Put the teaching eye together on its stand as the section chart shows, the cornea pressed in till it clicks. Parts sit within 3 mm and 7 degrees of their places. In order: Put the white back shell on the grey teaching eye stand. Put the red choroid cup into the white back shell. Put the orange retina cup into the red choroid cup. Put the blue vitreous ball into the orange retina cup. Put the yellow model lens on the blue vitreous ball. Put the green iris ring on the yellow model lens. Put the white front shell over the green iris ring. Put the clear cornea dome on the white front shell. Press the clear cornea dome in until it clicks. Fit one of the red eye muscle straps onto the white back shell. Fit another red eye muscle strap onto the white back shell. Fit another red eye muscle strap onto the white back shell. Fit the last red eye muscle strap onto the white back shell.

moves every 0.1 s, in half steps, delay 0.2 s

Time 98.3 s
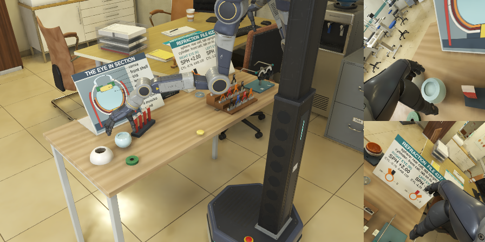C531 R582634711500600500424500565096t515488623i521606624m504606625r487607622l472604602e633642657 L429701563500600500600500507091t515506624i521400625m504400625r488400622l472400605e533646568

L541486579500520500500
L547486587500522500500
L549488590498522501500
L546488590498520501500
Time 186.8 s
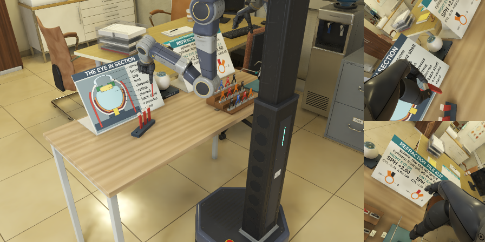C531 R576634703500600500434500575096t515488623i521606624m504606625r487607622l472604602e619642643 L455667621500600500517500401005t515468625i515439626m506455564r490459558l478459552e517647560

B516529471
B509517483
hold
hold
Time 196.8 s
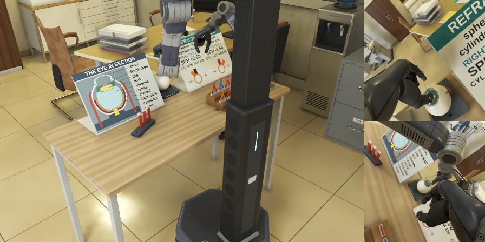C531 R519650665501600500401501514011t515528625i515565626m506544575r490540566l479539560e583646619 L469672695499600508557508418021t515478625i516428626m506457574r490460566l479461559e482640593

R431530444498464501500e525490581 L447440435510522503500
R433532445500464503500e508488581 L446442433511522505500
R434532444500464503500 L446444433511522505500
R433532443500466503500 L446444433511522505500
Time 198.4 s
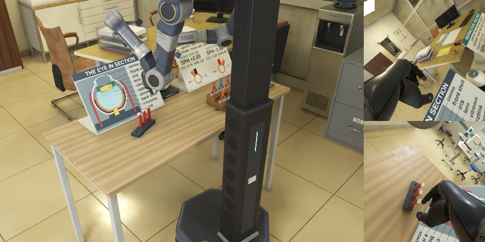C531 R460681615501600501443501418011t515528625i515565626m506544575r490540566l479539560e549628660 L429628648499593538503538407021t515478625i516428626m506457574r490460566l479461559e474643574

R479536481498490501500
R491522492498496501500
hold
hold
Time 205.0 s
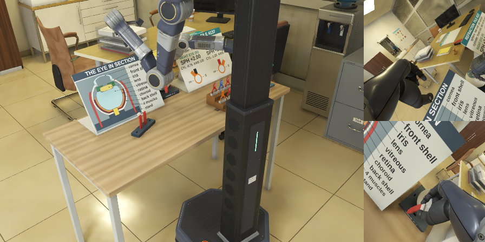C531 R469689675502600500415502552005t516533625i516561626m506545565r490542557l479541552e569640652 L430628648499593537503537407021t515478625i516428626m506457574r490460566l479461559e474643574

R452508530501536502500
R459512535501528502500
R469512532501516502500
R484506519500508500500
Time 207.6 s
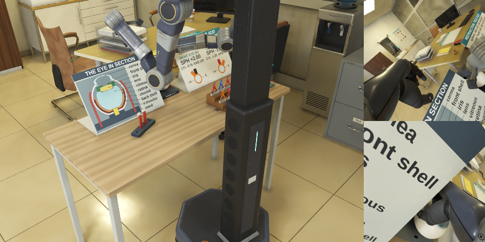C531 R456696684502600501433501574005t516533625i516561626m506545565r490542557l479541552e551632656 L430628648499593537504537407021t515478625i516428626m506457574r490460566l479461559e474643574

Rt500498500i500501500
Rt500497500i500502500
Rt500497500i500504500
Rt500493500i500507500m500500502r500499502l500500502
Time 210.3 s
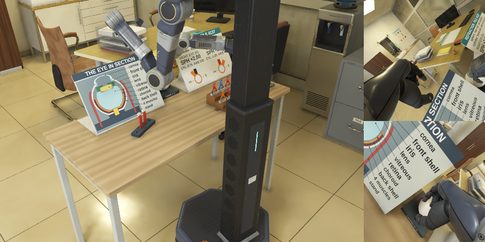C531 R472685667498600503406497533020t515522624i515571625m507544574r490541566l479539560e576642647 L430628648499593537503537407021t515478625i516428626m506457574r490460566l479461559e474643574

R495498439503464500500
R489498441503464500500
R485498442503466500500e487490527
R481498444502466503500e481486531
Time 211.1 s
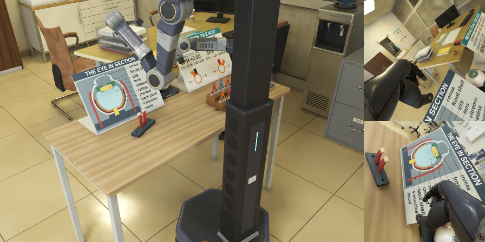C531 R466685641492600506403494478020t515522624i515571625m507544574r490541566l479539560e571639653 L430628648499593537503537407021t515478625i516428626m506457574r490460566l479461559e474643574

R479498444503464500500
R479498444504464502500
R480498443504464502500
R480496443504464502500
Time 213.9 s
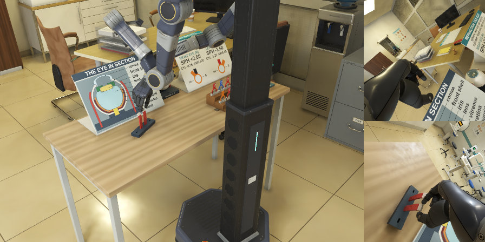C531 R449696601484598508455500411008t515530624i516562625m507544572r490541564l479539559e535625650 L430628648499593537504537407021t515478625i516428626m506457574r490460566l479461559e474643574

hold
hold
hold
hold
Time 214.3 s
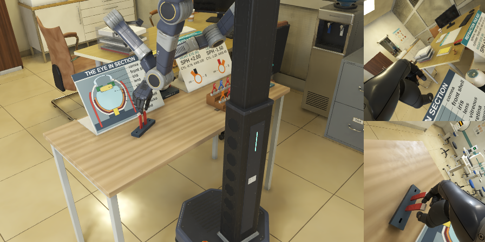C531 R450697601484598508455500411012t515528624i515565626m506544574r490541566l478539559e535625650 L429628648499593537504537407021t515478625i516428626m506457574r490460566l479461559e474643574

R500498497
R498498497
hold
hold
hold
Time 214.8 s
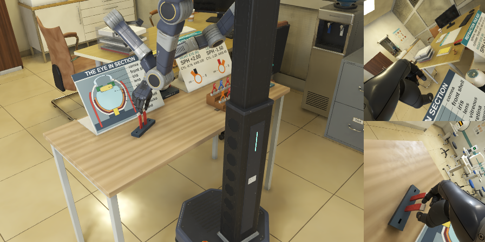C531 R449697601484598508455500411012t515528625i515566626m506544574r490541566l478539560e535625649 L429628648499593537504537407021t515478625i516428626m506457574r490460566l479461559e474643574

hold
hold
R504500499
hold
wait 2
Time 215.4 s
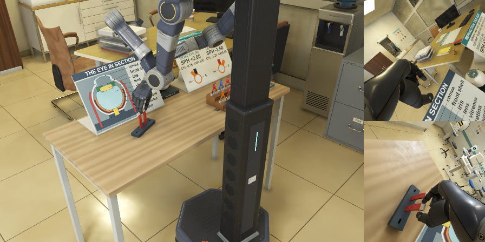C531 R449698601484598508455500411012t515528625i515566626m506544574r490541566l478539560e535625649 L430628648499593537504537407021t515478625i516428626m506457574r490460566l479461559e474643574

Rt500506500i501494500
hold
R503498500t500506500i501493500
Rt500502499i500497499
Rt501507498i501493498m500500498r500500499l501500499
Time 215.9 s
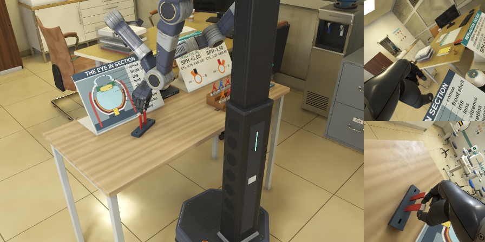C531 R449698601484598508455500411006t515531625i516562626m506544574r490541566l478539560e535625649 L430628648499593537504537407021t515478625i516428626m506457574r490460566l479461559e474643574

Rt501508497i501492497m500500497r500500497l501500497
R504494499t501509498i501491498m500500497
R504490499m500500497r500500497l500500497
R503484500m500500497r500500497
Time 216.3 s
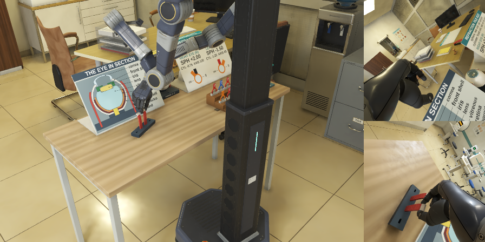C531 R449697601484598508455500411005t515532624i516561626m506544572r490541564l479539558e535625650 L429628648499593537504537407021t515478625i516428626m506457574r490460566l479461559e474643574

R503478500i501492497m500500497l500500498
R503472500m500500497r500500497l500501498
R502470499
R502476499m500500497r499501498l500501498
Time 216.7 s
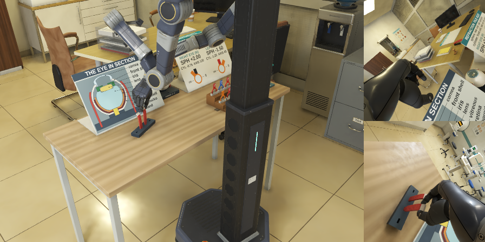C531 R449694601484598508455500411005t515532625i515560626m507544568r491540561l479540555e535625651 L430628648499593537504537407021t515478625i516428626m506457574r490460566l479461559e474643574

hold
hold
Rr500501499
R503498498
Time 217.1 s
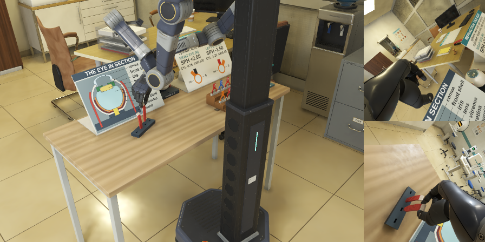C531 R449690601484598508455500411005t515532625i515560626m507544565r490541558l478541553e535624652 L430628648499593537504537407021t515478625i516428626m506457574r490460566l479461559e474643574

R506494508
R513488525500502500500
R519488546500504500500
R526490563500508500500
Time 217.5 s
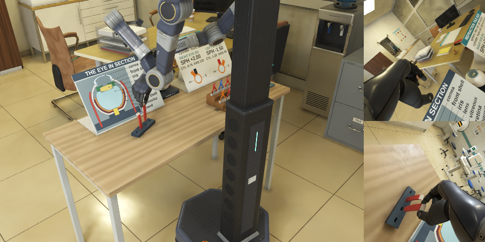C531 R450689603484598508454500411005t515532625i515560626m507544565r490542558l478541552e537624654 L429628648499593537504537407021t515478625i516428626m506457574r490460566l479461559e474643574

R530492577502510499500
R534494590502510499500e550506538
R535496598502512499500e554506537
R538496599502512499500e554506530
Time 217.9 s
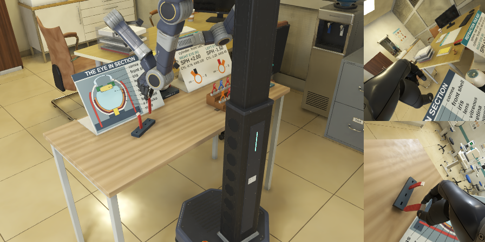C531 R455687617485598509449500414005t515532625i515560626m507544565r490542558l478541552e544626659 L430628648499593537503537407021t515478625i516428626m506457574r490460566l479461559e474643574

R537496597502512499500e552504524
R537496597502512499500e548502522
R538496599500512500500e544500520
R536496600500512500500
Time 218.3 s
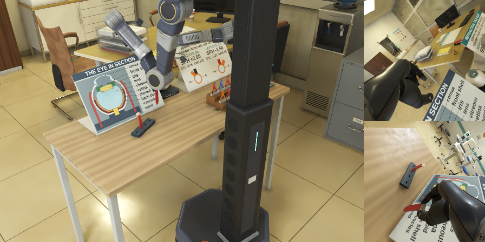C531 R462687640486598511441501419005t515532625i515560626m507544565r490542558l478541552e557628666 L430628648499593537503537407021t515478625i516428626m506457574r490460566l479461559e474643574

R535498598502512499500
R535500598502512499500
R533502595502512499500
R527506587502510499500
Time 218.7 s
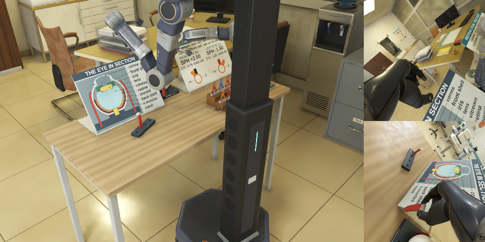C531 R471686665487598513433501425005t515532625i515560626m507544565r490542558l478541552e568628670 L430628648499593537503537407021t515478625i516428626m506457574r490460566l479461559e474643574

R517516570502508499500
R505526551
R499524528500502500500
hold
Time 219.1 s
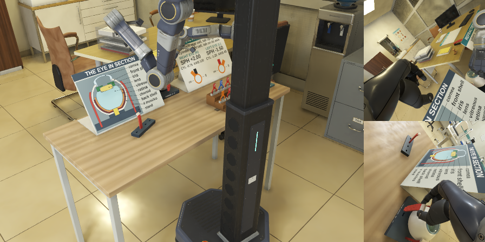C531 R475690681489598514429502430005t515532625i515560626m507544565r490542558l478541552e569627672 L430628648499593537503537407021t515478625i516428626m506457574r490460566l479461559e474643574

R500500500
R502498499
hold
R500500500
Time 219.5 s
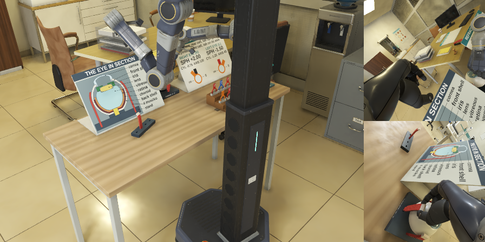C531 R474692682489598514429502430005t515532625i515560626m507544565r490542558l478541552e568626672 L430628648499593537503537407021t515478625i516428626m506457574r490460566l479461559e474643574

R498504501502502499500
R498506501
R500506500
R502506499
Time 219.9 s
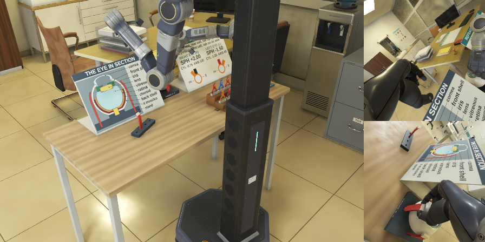C531 R474692683490598515428503430005t515532625i515560626m507544565r490542558l478541552e567626672 L430628648499593537503537407021t515478625i516428626m506457574r490460566l479461559e474643574

R503504498
R503504498
hold
hold
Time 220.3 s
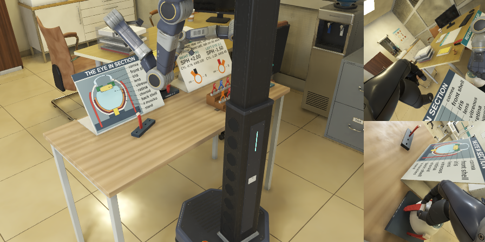C531 R474694683490598515428503430005t515532625i515560626m507544565r490542558l478541552e567626672 L430628648499593537503537407021t515478625i516428626m506457574r490460566l479461559e474643574

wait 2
R502502499
R502506499
R503508498t500509497
R502506499
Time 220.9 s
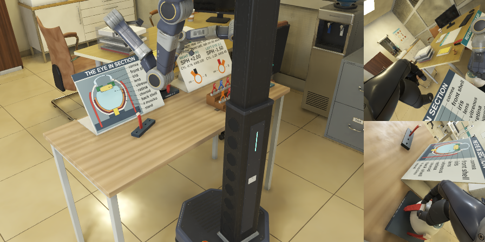C531 R474694683490598515428503430005t515532625i515560626m507544565r490542558l478541552e566626671 L430628648499593537503537407021t515478625i516428626m506457574r490460566l479461559e474643574

R502504499
hold
hold
hold
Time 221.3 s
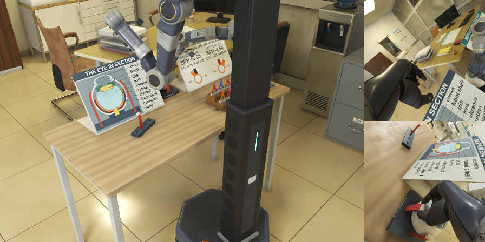C531 R474696683490598515428503430005t515532624i515560626m507544565r490542558l478541552e566627671 L430628648499593537503537407021t515478625i516428626m506457574r490460566l479461559e474643574

hold
hold
R500498497
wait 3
Rt500504499i501496499
Rt500501500i500499500
Rt500499500i500502500
Rt500497500i499503500
Rt500496500i499504500
Rt500493500i500508500m500500502r500500502l500500502
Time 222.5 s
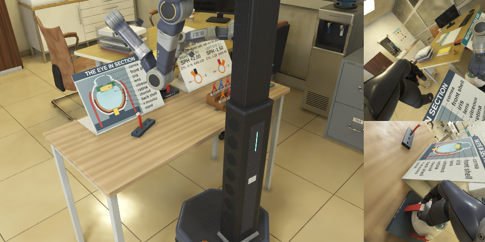C531 R474696683490598515428503430008t515530625i515562626m507544565r490542558l478541552e566627671 L430628648499593537503537407021t515478625i516428626m506457574r490460566l479461559e474643574

Rt500494500i500508500m500499505r500498503l500500503
Rm500500504r500497504l500499503
Rt500498500i500502500m500501504r500498504l500500503
Rm500500505r500500502l500500502
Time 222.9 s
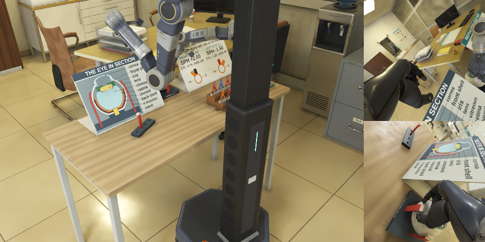C531 R474696683490598515428503430018t515524625i515571626m507543568r490541560l478541555e566627671 L430628648499593537503537407021t515478625i516428626m506457574r490460566l479461559e474643574

Rm500499504r500500502
Rm499500502r500500502l500500501
Rm499500501
Rl501500501
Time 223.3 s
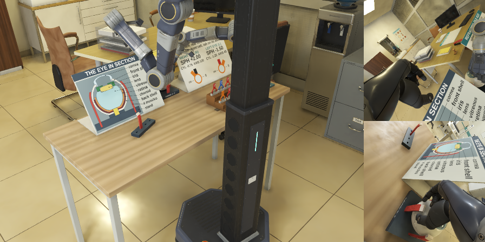C531 R474696683490598515428503430020t515522625i515572626m507543573r490539564l478540557e566627671 L430628648499593537503537407021t515478625i516428626m506457574r490460566l479461559e474643574

Rm500500501r500501502l501499502
Rr500501501
hold
R502498499
R502490499
R502476499e504492512
R504464492498502501500e512492513
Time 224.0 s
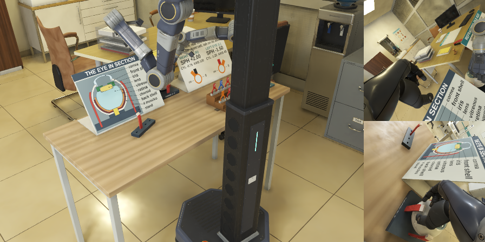C531 R474695683490598515428503430020t515522625i515572626m506543574r490540566l479539559e566627671 L430628648499593537503537407021t515478625i516428626m506457574r490460566l479461559e474643574

R506456481496506498500
R510456460492512496500
R515462439489520495500
R519470424488522494500
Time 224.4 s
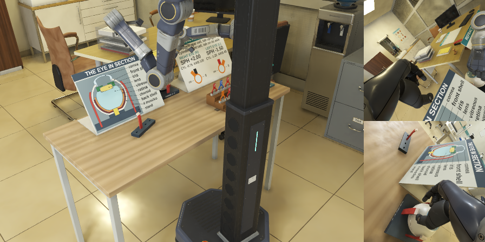C531 R474687678491599512425502434020t515522625i515572626m506543574r490540566l479539559e570626673 L430628648499593537503537407021t515478625i516428626m506457574r490460566l479461559e474643574

R520476419488524494500
R518482420488524494500
R517484425487522492500e518520477
R513490446491516494500
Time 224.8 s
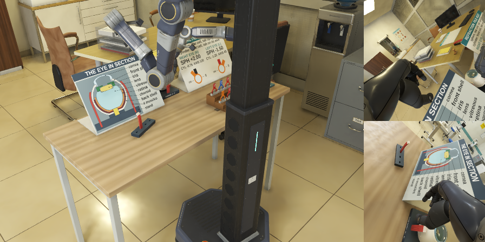C531 R478682663496600505415500447020t515522625i515572626m506543574r490540566l479539559e576631668 L430628648499593537503537407021t515478625i516428626m506457574r490460566l479461559e474643574

R507496475
hold
hold
hold
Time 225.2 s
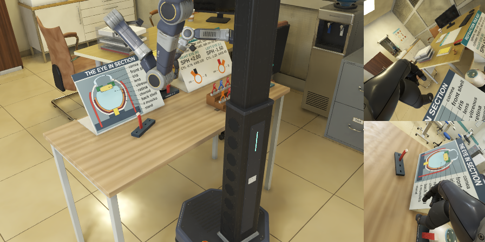C531 R480680654500600500411500455020t515522625i515572626m506543574r490540566l479539559e579634664 L430628648499593537504537407021t515478625i516428626m506457574r490460566l479461559e474644574

hold
B500500503
B500500511
B500500523
R500498497 B501500535
